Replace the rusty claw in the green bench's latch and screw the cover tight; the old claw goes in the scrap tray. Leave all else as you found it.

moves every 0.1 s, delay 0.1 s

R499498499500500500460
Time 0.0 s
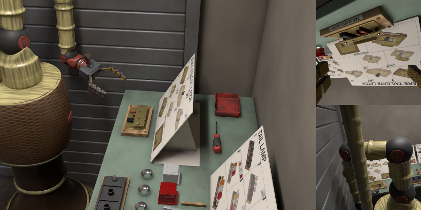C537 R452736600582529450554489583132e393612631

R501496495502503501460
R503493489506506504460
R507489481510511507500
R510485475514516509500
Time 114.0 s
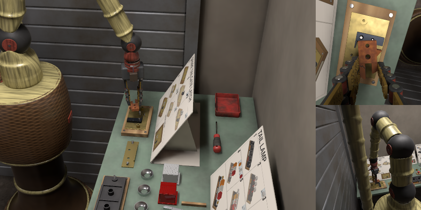C537 R472742584500600500400500496031e418583581

R499496499500512499500
hold
hold
hold
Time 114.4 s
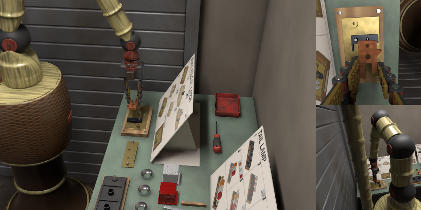C537 R472741584501600500401501511031e417582581

B503501500
B510503500
B519505500
B526507500
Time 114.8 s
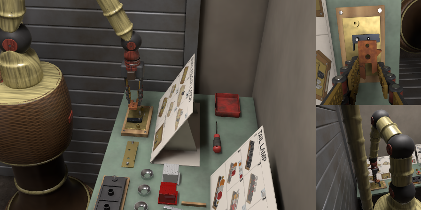C537 R474741585501600500401501511031e422583582

B530509500
R499498500 B530509500
B525507500
R496496499500500500500 B517505500
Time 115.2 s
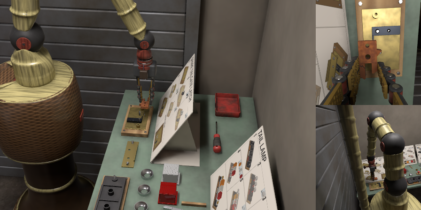C537 R488742588500600500401500510031e433582585

hold
hold
hold
hold
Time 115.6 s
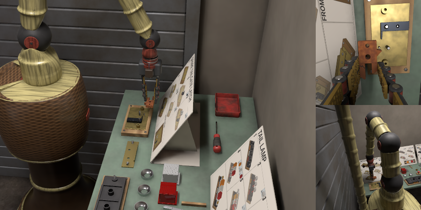C537 R490741589500600500401500511031e435582585

hold
R500487499
R499473499
R498457499
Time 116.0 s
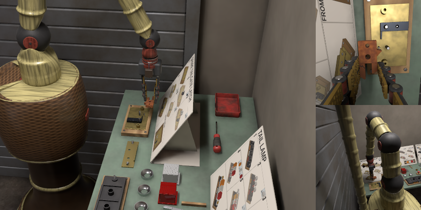C537 R490738589500600500401500510031e431579585

R497448499
R500442499
R501443499
R504444500
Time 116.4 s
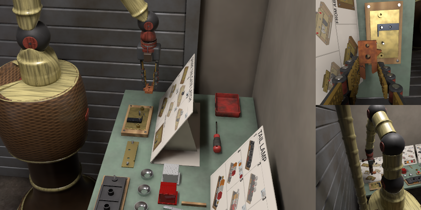C537 R489720589501600500401501510031e420571584

R509445501
R519448503
R528454506
R538462508
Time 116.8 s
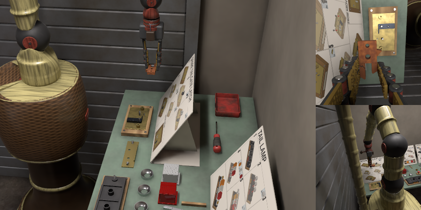C537 R493697590501600500401501510031e410565584

R545470510
R549478511
R550484511
R551489511
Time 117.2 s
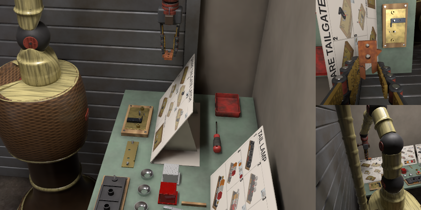C537 R515684595499600500401499510031e424568586

R552492511
R552496511
R552499511
R551502511
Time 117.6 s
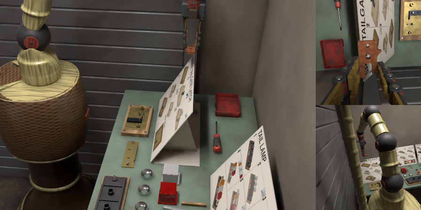C537 R535682600499600500401499510031e437575589

R551506511
R550511511
R548516510
R544523509
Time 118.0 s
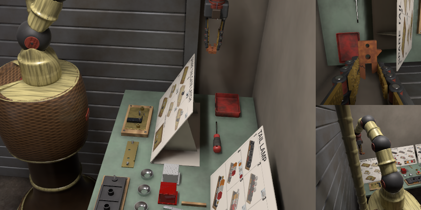C537 R560686606499600500401499510031e461594593

R539529508
R532536507
R525541505
R516546503
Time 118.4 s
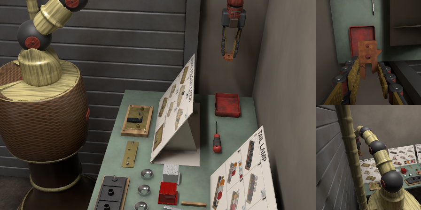C537 R575697610499600500401499510031e472609595

R509548502
R503549500
R500550499
R498550499
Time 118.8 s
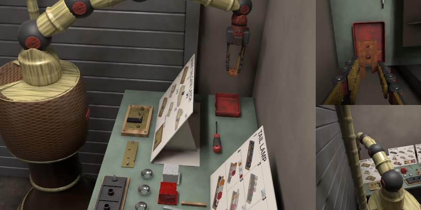C537 R580718611499600500401499510031e479622596

R497551499
R498550499
R498548499
R498539499
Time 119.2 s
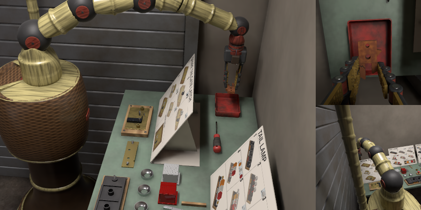C537 R580740611500600500401500510031e482634597

R498527499
R497512499
R497502499
hold
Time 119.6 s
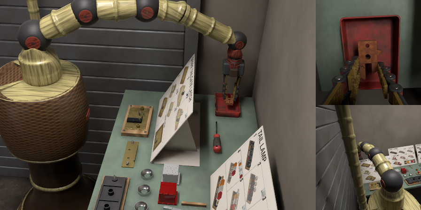C537 R580754611500600500401500510031e484641597

hold
hold
R498500499
R497502498
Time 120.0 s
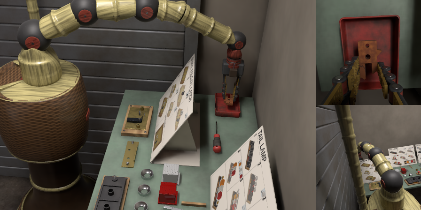C537 R580754611500600500401500510031e484641597

R496503498
R496502498
R497502498
R498502499
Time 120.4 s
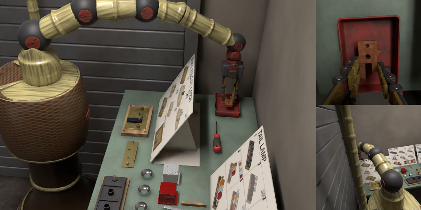C537 R580756611500600500401500510031e484642597

R498503499
R498503499
R498503499
R498503499
